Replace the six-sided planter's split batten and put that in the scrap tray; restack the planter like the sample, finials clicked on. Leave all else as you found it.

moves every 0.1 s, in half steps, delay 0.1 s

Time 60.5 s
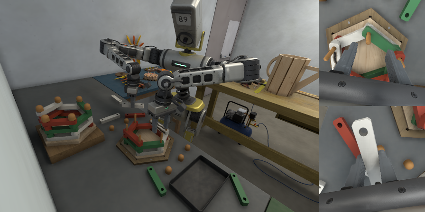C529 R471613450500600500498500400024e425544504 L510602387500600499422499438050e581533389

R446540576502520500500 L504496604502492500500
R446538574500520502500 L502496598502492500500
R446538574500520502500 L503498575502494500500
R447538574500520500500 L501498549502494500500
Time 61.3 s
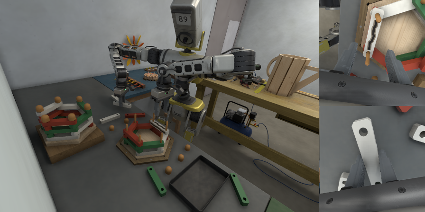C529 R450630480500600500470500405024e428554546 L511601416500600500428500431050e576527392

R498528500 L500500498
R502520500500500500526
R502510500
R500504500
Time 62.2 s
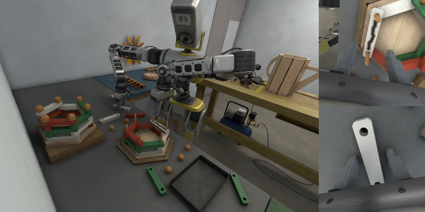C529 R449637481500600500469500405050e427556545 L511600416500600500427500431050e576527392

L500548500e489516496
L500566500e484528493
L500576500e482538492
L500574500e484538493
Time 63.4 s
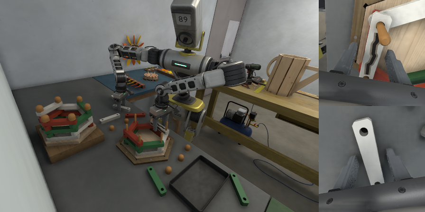C529 R449637481500600500469500405050e427556545 L511623416500600500427500431045e571537390

L500500500500500500490
L500500500500500500490
L500500500500500500490
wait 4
R500490500 L500488500
R500476500 L500474500
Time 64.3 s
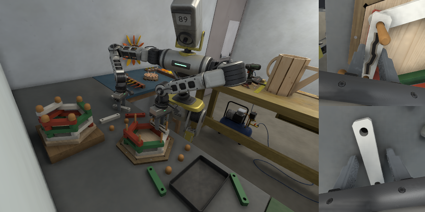C529 R449637481500600500469500405050e427556545 L511623416500600500427500431024e571537390

R500462500 L500456500
R499454502500502500500 L500442500
R492456518500510500500 L500426500
R482464535500518500500 L503420497e522460507
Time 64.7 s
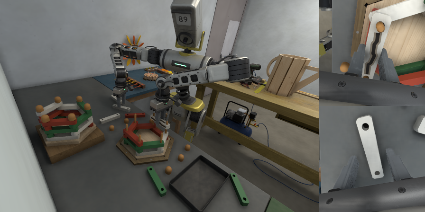C529 R448628482500600500468500405050e428555548 L511612416500600500427500431024e573533390

R475476553500526498500 L514438482500508500500e531470503
R470488565500532498500 L526464461500518500500e544488496
R467498569502534500500e558522579 L538488442500528500500e557510489
R466500567502536501500 L549502429500534500500e567518488
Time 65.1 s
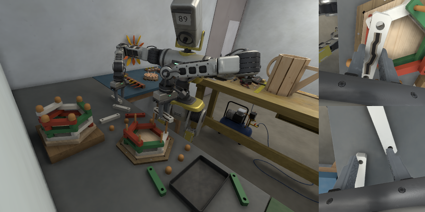C529 R443624494501600499449500414050e437556563 L515601410500600500421500438024e580528391

R468502567500536502500 L554512424500536500500e568520490
R470502565500532500500 L554514422500536500500
R475502549500524500500 L552518422500536498500
R483502533502516500500 L552518422498536499500
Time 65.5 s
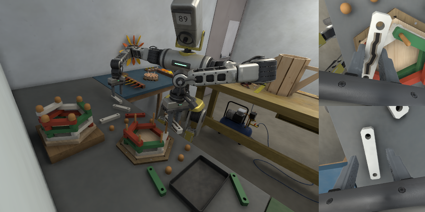C529 R436624508500600499429500429050e450560577 L526603394500600501408500461024e595532388

R493502516 L554518422498538500500
L554516424500538500500e548518505
L552516424500536500500e538514505
L552516424498536500500e532514505
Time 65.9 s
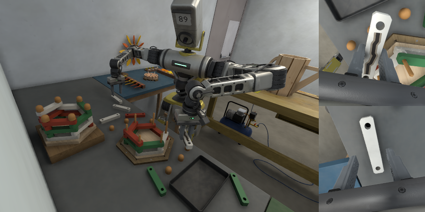C529 R435625511500600500426500433050e454561580 L536607379500600501401500485024e606537389

L554518424498538500500
L552522424500538500500
L547542429500534498500
L539564439498530499500
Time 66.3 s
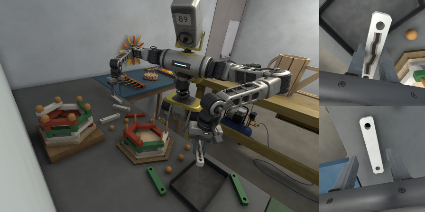C529 R434625511500600500426500433050e454561580 L549612361500600501401500515024e613541390

L527582459498520500500
L517590477498512500500e490532494
L506574490e484524493
L500550498
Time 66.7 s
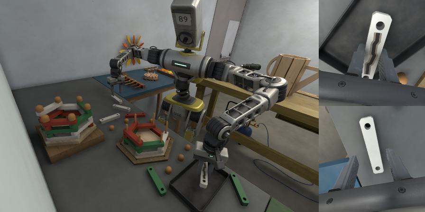C529 R434624511500600500426500433050e454561580 L555630353501600500404500528024e612549388

L498532500
L500520500500500500526
L500510500
hold
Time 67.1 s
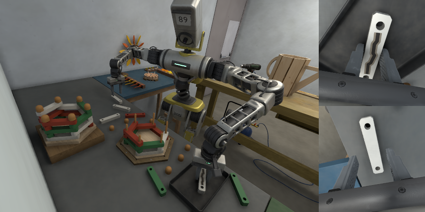C529 R434624511500600500426500433050e454561580 L554636353500600500404500528044e610552388

hold
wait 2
R498510500
R496524501
R496542501
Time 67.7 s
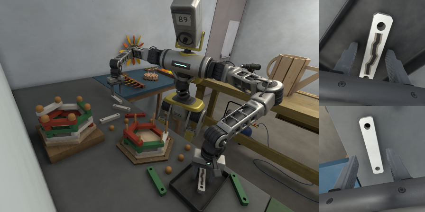C529 R434625511500600500426500433050e454561580 L554636353500600500404500528050e610552388

R496554501
R498546500
R500530500
R500516502
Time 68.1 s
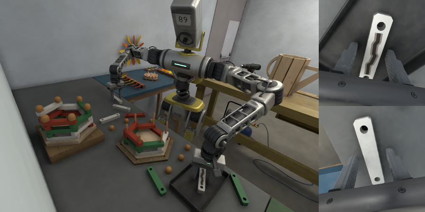C529 R434635511501600500426501433050e451559578 L554636353500600500404500528050e610552388

R500504500
hold
hold
R500500500498500500460
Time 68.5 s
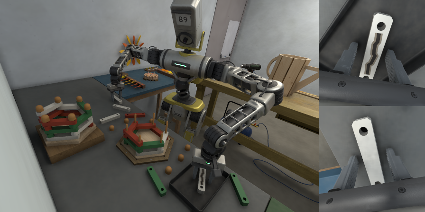C529 R434637511500600500426500433050e450559577 L554636353500600500404500528050e610552388

R500500500500500500460
R500500500500500500460
R500500500500502500476
hold
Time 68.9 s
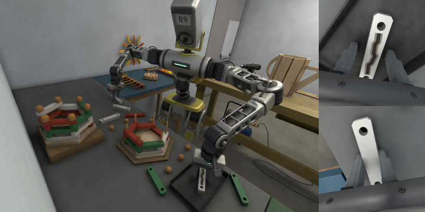C529 R434637511500600500426500433024e451559578 L554636353500600500404500528050e610552388

hold
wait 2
R500488500e507508504 L500490500
R501472498 L500478500
R506452492 L500462500
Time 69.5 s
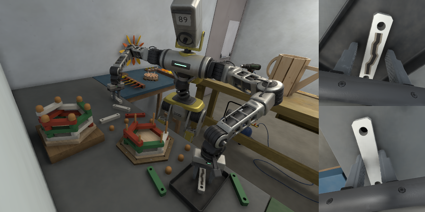C529 R434637511500600500426500433024e451560578 L554636353500600500404500528050e610552388

R514436482 L498454500500498502500
R530430462500498500500 L483454498500490500500
R545436444 L465464498500482500500
R554448432 L443478495500474500500
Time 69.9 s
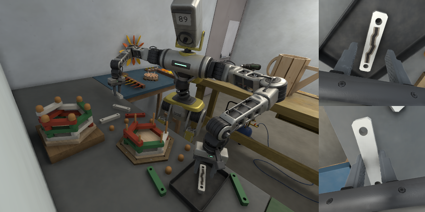C529 R437623507500600500426500433024e451560577 L553626353500600500403500525050e611549388

R561460426 L433490493502468500500
R564470421 L428498492502466500500e430498490
R563476419 L428502492500466500500e426496493
R565480419 L429502494498466500500
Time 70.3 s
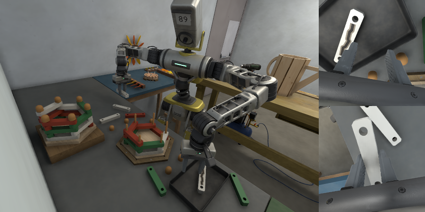C529 R450614491500600500426500433024e436556562 L540623351500600501400500503050e599548386

R566482421e451458370 L429504494500466500500
R566482421500498500500 L429504494500464500500
R563480419 L430504492500464500500
R565480419 L431502494500466500500
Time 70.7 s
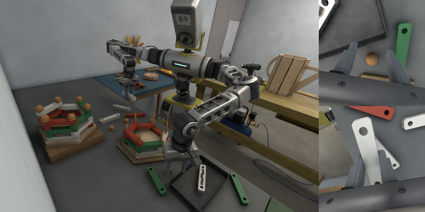C529 R464610474499600500427500432024e425547534 L524624350500600500403500477050e583549386

R565480419 L435502493498470500500
R565480419 L450502495498476500500
R565480419e530474384 L467502498500484502500
R565480419e537474395 L485502497
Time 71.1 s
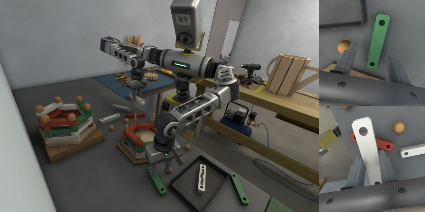C529 R478605456500600501427500432024e426541505 L510624349500600500410500456050e568553389

R565480419e548480398 L496500499498498500500
R566480421e552486408
R566480421e556488415
R565480419498498499500e562490422
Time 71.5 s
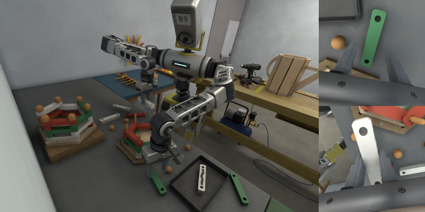C529 R492601439500600501427500432024e436536482 L508625349500600500412500452050e566554390

R564482421
R559486427
R551494437
R534512459
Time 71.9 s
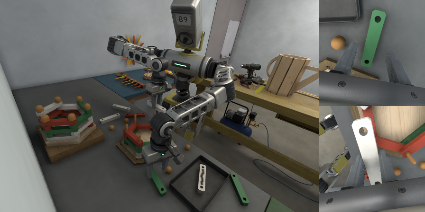C529 R506597422500600500427500431024e450535466 L508625348500600500412500452050e566554390

R516524480
R503520493 L500500500
hold
hold
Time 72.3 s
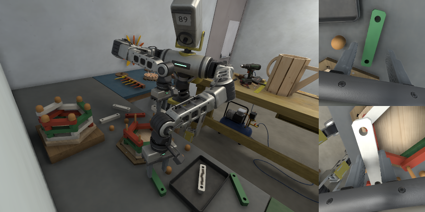C529 R511600416500600500427500431024e455537461 L508624348500600500412500453050e566554390

hold
R500512500 L500512500
R499526502 L500524500
R499530502 L500542500
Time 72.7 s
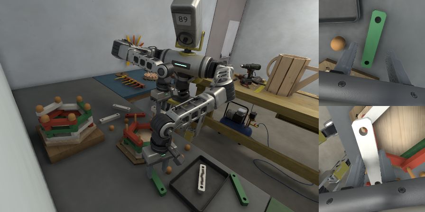C529 R511602416500600500427500431024e455537461 L509626348500600500412500453050e566554390

R498526500 L500554500
R500532500 L500548500
R500540500 L500532500
R500544500 L500514500
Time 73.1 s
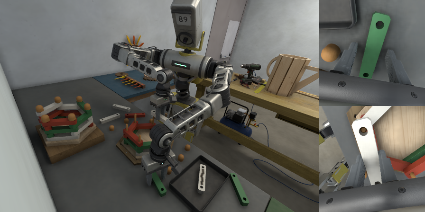C529 R511609416500600500427500431024e455541460 L509636348500600500412500452050e564560391

R500544500 L500504500
R500544500
R500542500
R500532500500498500500
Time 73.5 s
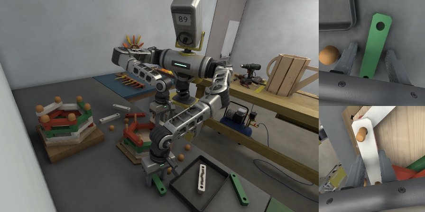C529 R511619416500600500427500431024e455546459 L509637348500600500412500453050e563562391

R500522500
R500512500
hold
hold
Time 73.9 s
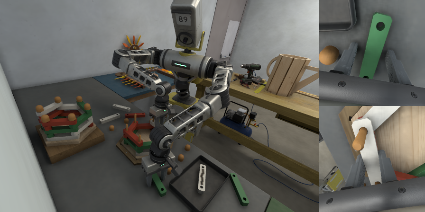C529 R511623416500600500428500431024e455549459 L509637348500600500412500453050e563562391

R500500500500500500526 L500500500502500500460
L500500500502500500460e495496503
L500500500500500500460e496490501
L500500500e502498500
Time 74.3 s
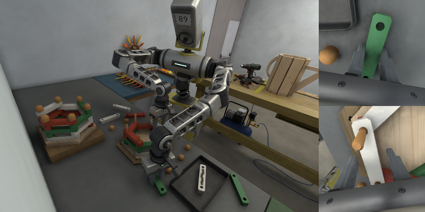C529 R511623416500600500428500431050e455549459 L509637348500600500412500452024e563561391

hold
hold
hold
R500490500 L500490500
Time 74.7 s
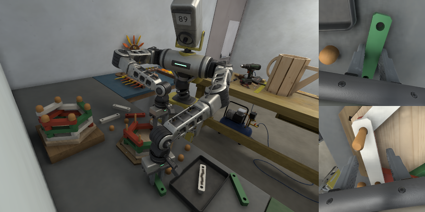C529 R511623416500600500428500431050e455549459 L509637348500600500412500453024e563561391

R500476500 L500476500
R500462500 L500460498
R497454503 L500448500500502500500
R482460519500498500500e495488505 L500430502500512500500e513454495
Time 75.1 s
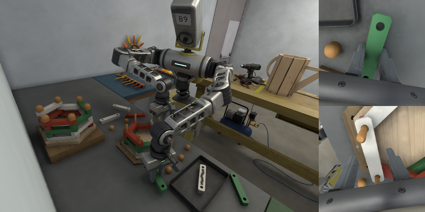C529 R511617416500600500428500431050e455546459 L509631348500600500412500453024e564559390

R465472537500492500500e463476533 L501414506500520500500
R445488556500488500500e444476552 L502406518500528500500
R432502569500484500500 L503410532502532500500
R429512576500484500500 L507424548502534500500
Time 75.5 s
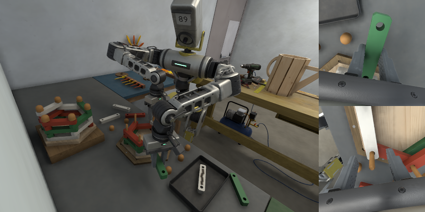C529 R504612423500600500432500427050e447541466 L509615350500600500406499465024e569547389

R428514577502484500500 L511442563500534498500
R428516577502484500500 L512462579500534500500
R429518574500484500500 L513478589502534500500e543468500
R429518574500482502500 L515490597502534500500
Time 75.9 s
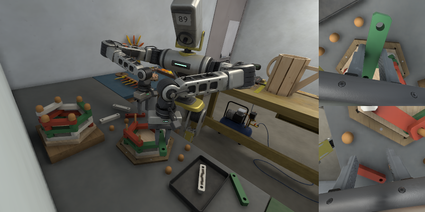C529 R486615442501600499442500418050e433543484 L511601366500600499400500493024e578538388

R427516575502482501500 L515498601502534500500
R428518577502484500500e473508611 L515500599502534500500
R428518577500484500500 L514500593502532500500e513484503
R429516574500484502500 L509502574500524500500e505486503
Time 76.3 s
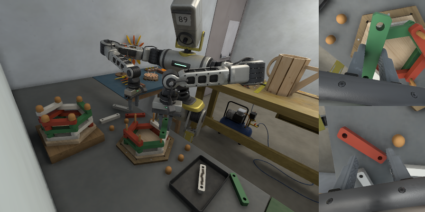C529 R470619458501600500453500412050e425545507 L514600387500600500402500519024e585534388

R429516574500484502500 L505502548500514500500
R429518572500484500500 L503502522502506500500
R432516571502484500500
R447512555502488501500 L500500502
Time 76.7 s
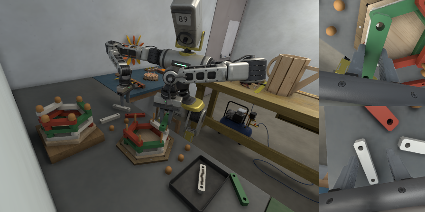C529 R455623474500600499465499406050e425550535 L516600396500600500404500528024e586532389

R465508535500492502500
R483504516
R495502505
hold
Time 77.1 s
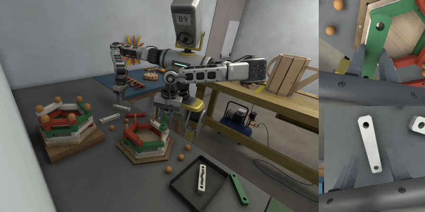C529 R449624481500600500469499405050e429553549 L516601396500600500404500528024e586532389

hold
R500510500 L500514498
R500524500500502500500 L500526498
R500542500 L500530498
R500554500 L500526500
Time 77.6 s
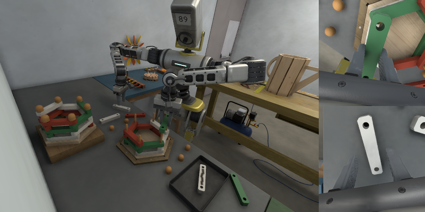C529 R449627481500600500469500405050e429553548 L516603396500600500404500528024e586534388

R500546500 L502532500
R500530500 L500540500
R500514500 L500544500
R500504500 L500542500
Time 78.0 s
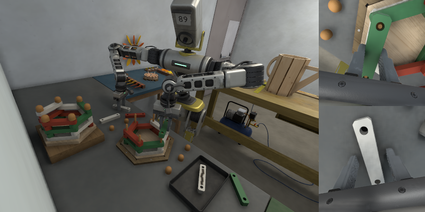C529 R449636481500600500469500405050e427555545 L516611396500600500404500528024e585538387

L500534500e494508499
L500522500e492504500
R500500500 L500510500
hold
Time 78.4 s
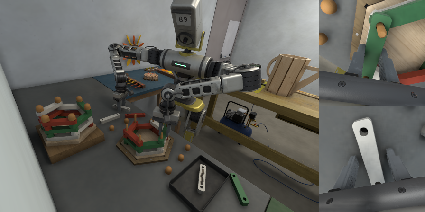C529 R449637481500600500469500405050e427555545 L516618396500600500404500528024e584540387

hold
hold
R500500500500500500460 L500500500500500500526
R500500500500500500460
R500500500500500500460
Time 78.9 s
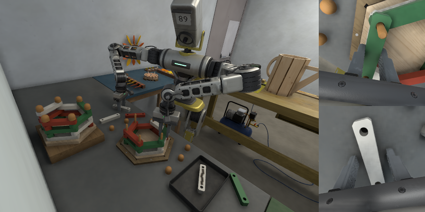C529 R449637481500600500469500405048e427555545 L516618396500600500404500528032e584541387

R500500500500500500476
hold
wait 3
R500486500 L500490500
R500470498 L500478500
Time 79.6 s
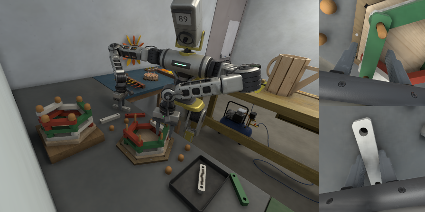C529 R449637481500600500469500405024e427555545 L516618396500600500404500528050e584541387

R504450493500496500500 L500462500
R514432482502490500500 L503454497
R528426461502484500500 L519460485500498500500
R542430441500480500500 L541476472500496500500
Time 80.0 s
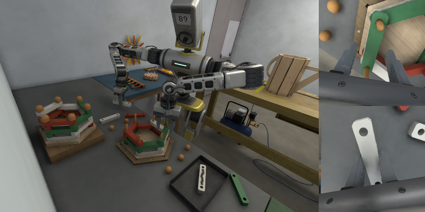C529 R450627479500600500472500404024e428553545 L516611395500600500404500528050e585538387

R553442426500480500500 L563494454500494500500e564496501
R557456421500478500500 L577508445500492500500e577500505
R560466416500478498500 L585516441500492500500
R562470414500480498500 L585520441500492498500
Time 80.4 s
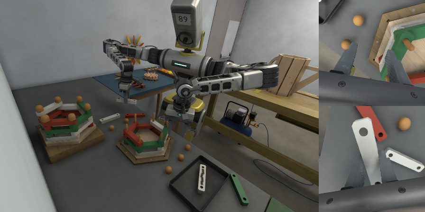C529 R462613462499600500489500401024e424546525 L531609385499600500403499523050e598537388

R562474414500480500500 L584522439500492498500
R562474414500478500500 L584522439500490500500
R562474414498478499500e535478395 L584522439500490500500e562518520
R562474414498478499500e543478404 L583522442500492500500e556514520
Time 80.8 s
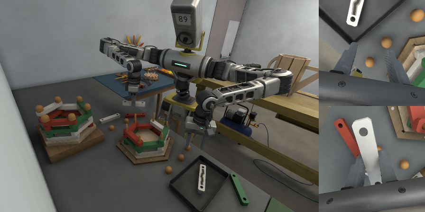C529 R476607444500600501505501400024e427541499 L549614372500600500401500516050e615542390

R560474414498480500500 L583522442500492498500e548512520
R557476419500480500500 L585524441500492498500
R545480438500484500500 L584522439498490500500
R530488460500490500500 L582522440498490500500
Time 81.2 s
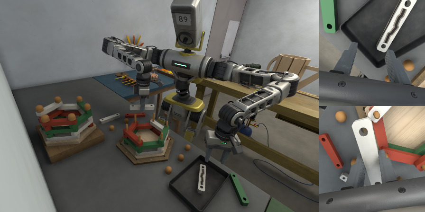C529 R487602427500600500519501402024e437538479 L565618361500600501401500511050e626545394

R514494480 L581522442500492498500
R503498493498498499500 L576520445500492498500
L560516459500494500500
R498500500500500500500 L539510472500496500500
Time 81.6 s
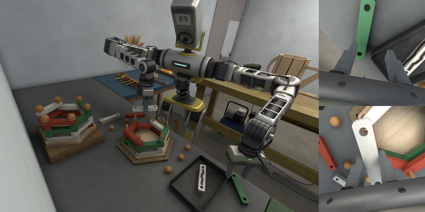C529 R491600422500600500523500403024e441537474 L584624347500600500400500504050e631549397

R500500500 L519506485e500494502
hold
hold
hold
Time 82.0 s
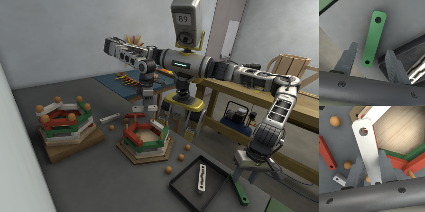C529 R491600422500600500523500403024e441537474 L588625344500600500400500503050e632549397

R500514500 L498510500
R499528502 L499524502
R499530502 L500542502
R500526500 L500554502
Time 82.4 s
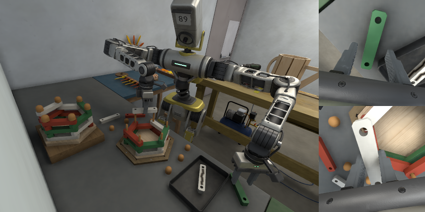C529 R491604422500600500523500403024e441539473 L588628345500600500400500503050e631549397

R500532500 L498546500
R500540500 L500532500
R500544500 L500514500498500500500
R500542500 L500504500
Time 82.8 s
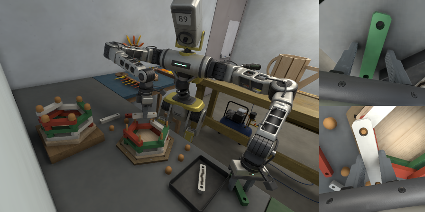C529 R491612422500600500523500403024e441542473 L588637345500600500400500502050e629552396

R500532500
R500522500
R500512500
hold
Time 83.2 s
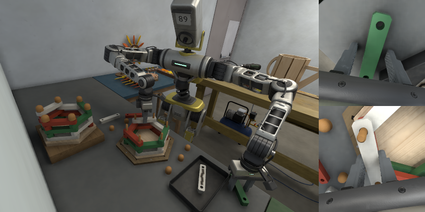C529 R491618422500600500523500403024e441546472 L588637345500600500400500503050e629553396

hold
R500500500500500500526 L500500500500500500460
L500500500500500500460
L500500500500500500462
hold
